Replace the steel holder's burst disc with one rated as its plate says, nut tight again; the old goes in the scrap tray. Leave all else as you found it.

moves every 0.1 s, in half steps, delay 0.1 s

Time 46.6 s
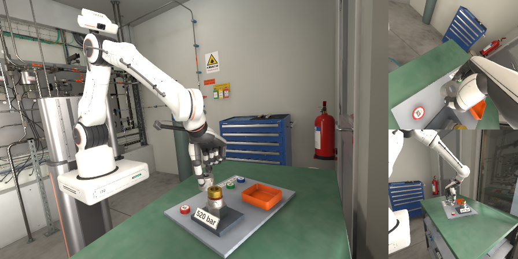C508 R501571417499600499542501591032t520529677i521601678m509564589r486561580l469559573e423447432

R495534507
R498518502
R498510500
R498504498
R498502500
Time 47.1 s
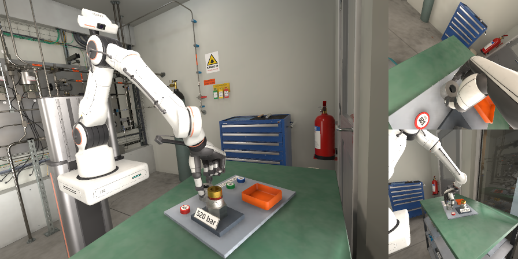C508 R501579419500600500543500590032t520529677i521601678m509564589r486561580l469559573e425448430

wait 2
Rt502518497i502483496
Rt501506499i501494499
R496498499t500499500i500501500
R496494499t500498500i500501500
R498484500t500498500i500501500
R498470500500502500500i500501500
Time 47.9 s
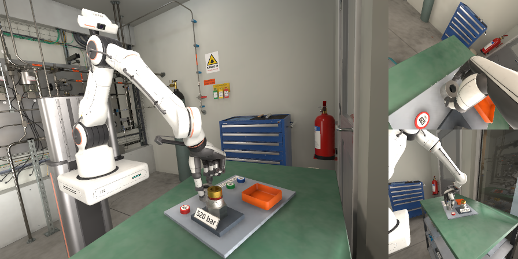C508 R501579418500600500543500590036t520527677i521604678m509564589r486561580l469559573e424448431

R499456496498504498500t500499500
R498446487497506495500
R502442466494514491500t500501500i500501500m500498507r500497504l501497504
R505444446490522486500m500499508r500496506l501496505
R505452436489526484500t501502500m500500508r500499507l501498507
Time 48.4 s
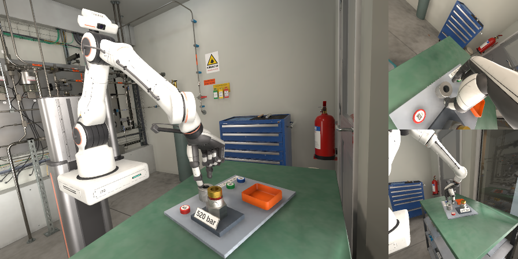C508 R502566413505600496551501586036t520526677i521605678m509562593r486559582l469557575e415442435

R505462436489526484500m500500509r500499504l501499504
R508468434487526483500r500500503l501500503
R508472434485526483500m500500503r500500503l500500502
R507482440486524485500m500500502r500500503l500500503
R505490448488522486500r500500503
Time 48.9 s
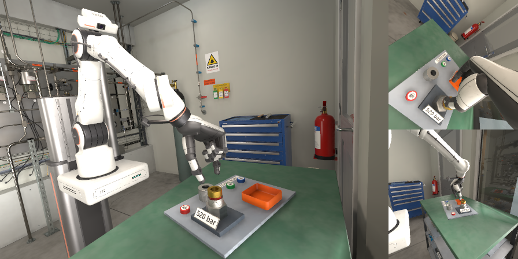C508 R505557396516597483569501573035t521527677i521605678m509562603r486558589l470555581e408439437

R505502462492516490500r500500503l501500503
R502508478493508493500r500500503
R499510492r500499502
R498506500
hold
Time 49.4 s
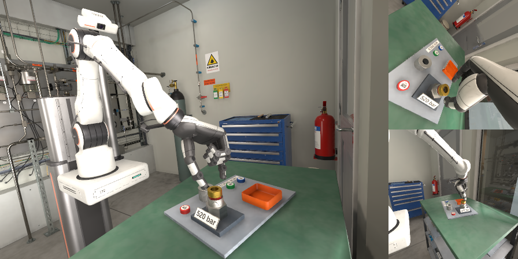C508 R506557386521594475577500564035t521527677i521605678m509562605r486557594l470555585e406439437

hold
hold
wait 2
R498510500t500505500i500494500
R498524500
R498530500t500505500i500494500
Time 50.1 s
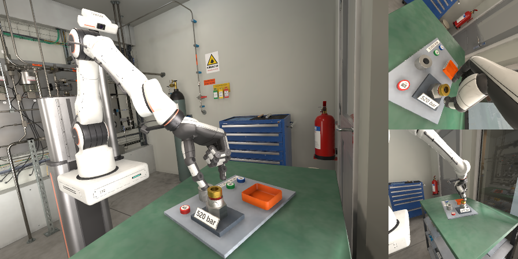C508 R506558386521594474577500564033t521528677i521604678m509562605r486557594l470555585e407439437

R498526500t500504500i500494500m499500501
R498520500t500504500i500494500
R498512500t500504500i500494500
Rt500499500i500494500
Rt500503499i500495499
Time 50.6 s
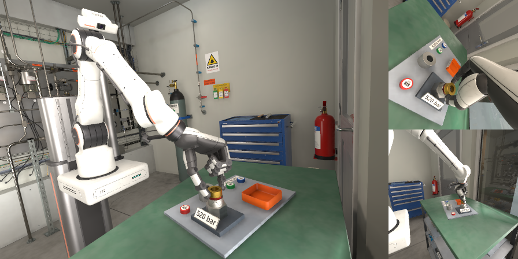C508 R506565386521594474577500564023t521535677i521596679m509562605r486557594l470555585e409440434

Rt501508498i501491497m500500497r500501497l500501497
Rt501514497i501489496m500500495r500500496l501500496
Ri501489497r500500496l501501496
R498494502m500500495r500500496l501501496
R498488502m500500496r500500496
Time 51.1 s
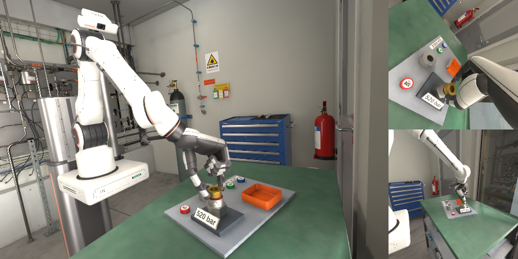C508 R506565386521594474577500564021t521535676i521594678m509562601r486557589l470556580e409440434

R499476504m500500496r500501496l500501497
R504470511m500500496r500501496l500501497
R518478536500494500500m500500496r500501496l500501497
R530496562500488500500m500500496r499501496l500501497
R539518580500484500500m500500496r499501497l500501497
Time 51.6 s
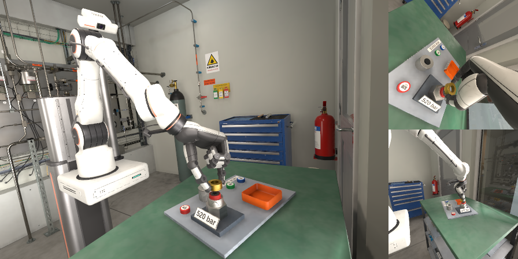C508 R509561392522594475575500566021t521536676i521594678m509562594r486558583l470558575e409439437

R542534585500484500500
R543548581500484500500m500502498r500502498
R538556574500486498500
R530564562502488498500
R519562542501492496500
